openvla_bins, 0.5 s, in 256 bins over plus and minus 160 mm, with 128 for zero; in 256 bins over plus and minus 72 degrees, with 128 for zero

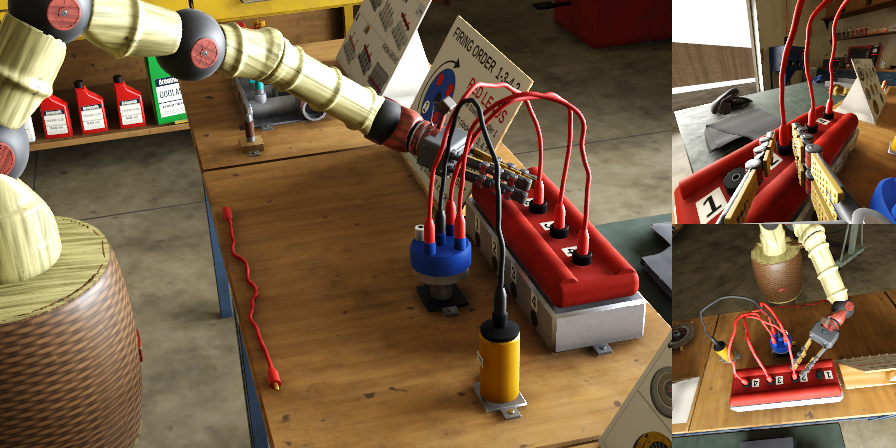R 312 -68 1798, 83 41 -38, -54 40 -74, 27. Camera 951, -6 -88 -47

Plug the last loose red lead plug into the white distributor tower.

50 90 159 140 132 127 52
